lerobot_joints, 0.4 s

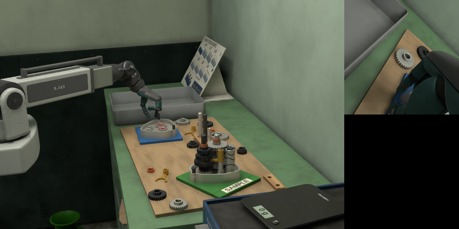R joints -39 87 84 -25 -61 46, 593 366 67, -3 -1 -100, 100 -1 -3, 4, tips 15 31 122, 16 64 122, 7 36 86, -8 32 78, -18 32 70. Torso joints 680. Base. Camera 305 -1556 695, 18 93 -31, 98 -20 -4
{"j1.pos": -38.6, "j2.pos": 87.1, "j3.pos": 83.9, "j4.pos": -24.6, "j5.pos": -61.1, "j6.pos": 45.8, "grip.pos": 4, "thumb_x.pos": 14.9, "thumb_y.pos": 30.8, "thumb_z.pos": 122.1, "index_x.pos": 15.5, "index_y.pos": 63.8, "index_z.pos": 122.3, "middle_x.pos": 6.6, "middle_y.pos": 35.8, "middle_z.pos": 86.4, "ring_x.pos": -8.4, "ring_y.pos": 31.5, "ring_z.pos": 78.3, "little_x.pos": -18.2, "little_y.pos": 32.1, "little_z.pos": 70.4, "t1.pos": 679.6, "forward.pos": 0.0, "left.pos": 0.0, "turn_left.pos": 0.0}

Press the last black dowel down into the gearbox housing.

{"j1.pos": -38.4, "j2.pos": 84.6, "j3.pos": 85.1, "j4.pos": -25.0, "j5.pos": -58.7, "j6.pos": 46.8, "grip.pos": 4, "thumb_x.pos": 15.0, "thumb_y.pos": 30.7, "thumb_z.pos": 122.1, "index_x.pos": 15.5, "index_y.pos": 64.3, "index_z.pos": 122.6, "middle_x.pos": 6.2, "middle_y.pos": 36.0, "middle_z.pos": 85.8, "ring_x.pos": -8.8, "ring_y.pos": 31.1, "ring_z.pos": 77.6, "little_x.pos": -17.4, "little_y.pos": 32.7, "little_z.pos": 70.5, "t1.pos": 679.5, "forward.pos": 0.1, "left.pos": -0.1, "turn_left.pos": 0.0}
